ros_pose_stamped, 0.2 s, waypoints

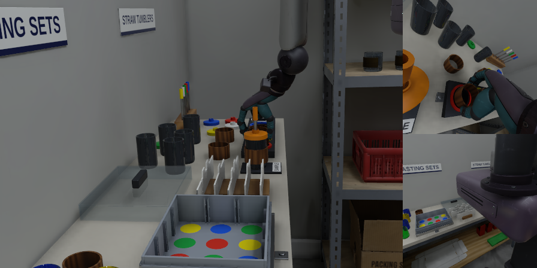R 433 -304 57, -6 -13 -99, 90 -44 0, 52, tips 14 12 124, 23 79 125, 6 79 125, -10 43 56, -22 42 51. Base. Camera 365 945 385, 17 -95 -25, -99 -16 -5
pose: {position: {x: 0.4333, y: -0.3036, z: 0.0572}, orientation: {x: 0.845, y: 0.529, z: -0.061, w: 0.036}}
gripper: {position: 0.0522}
thumb: {thumb_x: 0.0142, thumb_y: 0.0116, thumb_z: 0.1241}
index: {index_x: 0.0234, index_y: 0.0789, index_z: 0.1251}
middle: {middle_x: 0.0058, middle_y: 0.0786, middle_z: 0.1252}
ring: {ring_x: -0.0101, ring_y: 0.0434, ring_z: 0.0557}
little: {little_x: -0.0222, little_y: 0.0419, little_z: 0.0508}
base: {forward: 0.0000, left: 0.0000, turn_left: 0.000}

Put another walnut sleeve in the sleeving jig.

pose: {position: {x: 0.4352, y: -0.3013, z: 0.0525}, orientation: {x: 0.846, y: 0.529, z: -0.061, w: 0.036}}
gripper: {position: 0.0377}
thumb: {thumb_x: 0.0142, thumb_y: 0.0275, thumb_z: 0.1222}
index: {index_x: 0.0227, index_y: 0.0719, index_z: 0.1242}
middle: {middle_x: 0.0056, middle_y: 0.0706, middle_z: 0.1233}
ring: {ring_x: -0.0102, ring_y: 0.0436, ring_z: 0.0556}
little: {little_x: -0.0218, little_y: 0.0421, little_z: 0.0509}
base: {forward: 0.0000, left: -0.0002, turn_left: 0.000}
